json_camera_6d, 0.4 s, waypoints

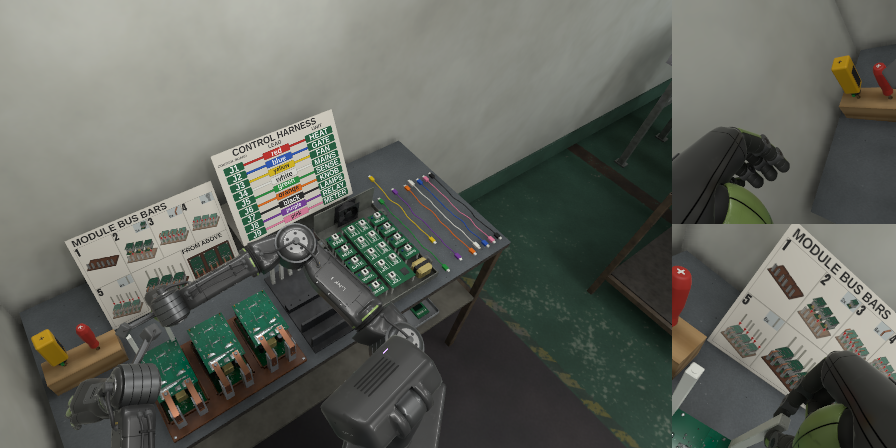R -430 237 1229, -5 63 77, -57 -66 49, 0, tips 16 37 124, 16 58 125, 7 45 63, -10 43 56, -22 42 51. L -423 348 926, -5 63 78, 99 13 -5, 65, tips 15 -6 124, 21 -87 125, 4 -87 125, -13 -87 122, -28 -90 109. Base. Camera 1339, 5 -63 -78
{"right": {"position": [-0.430, 0.237, 1.229], "rotation": [-0.820, 0.414, -0.396, -0.570, -0.656, 0.495], "gripper": 0.000, "thumb": [0.016, 0.037, 0.124], "index": [0.016, 0.058, 0.125], "middle": [0.007, 0.045, 0.063], "ring": [-0.010, 0.043, 0.056], "little": [-0.022, 0.042, 0.051]}, "left": {"position": [-0.423, 0.348, 0.926], "rotation": [0.133, -0.766, 0.629, 0.990, 0.133, -0.047], "gripper": 0.065, "thumb": [0.015, -0.006, 0.124], "index": [0.021, -0.087, 0.125], "middle": [0.004, -0.087, 0.125], "ring": [-0.013, -0.087, 0.122], "little": [-0.028, -0.090, 0.109]}, "base": [0.000, 0.000, 0.000]}

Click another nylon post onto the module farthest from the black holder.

{"right": {"position": [-0.428, 0.238, 1.229], "rotation": [-0.812, 0.421, -0.404, -0.580, -0.659, 0.478], "gripper": 0.000, "thumb": [0.018, 0.049, 0.120], "index": [0.018, 0.047, 0.121], "middle": [0.007, 0.045, 0.063], "ring": [-0.010, 0.043, 0.056], "little": [-0.021, 0.041, 0.051]}, "left": {"position": [-0.423, 0.348, 0.926], "rotation": [0.133, -0.766, 0.629, 0.990, 0.133, -0.047], "gripper": 0.066, "thumb": [0.015, -0.006, 0.124], "index": [0.021, -0.087, 0.125], "middle": [0.004, -0.087, 0.125], "ring": [-0.013, -0.087, 0.122], "little": [-0.027, -0.089, 0.109]}, "base": [0.000, 0.000, 0.000]}
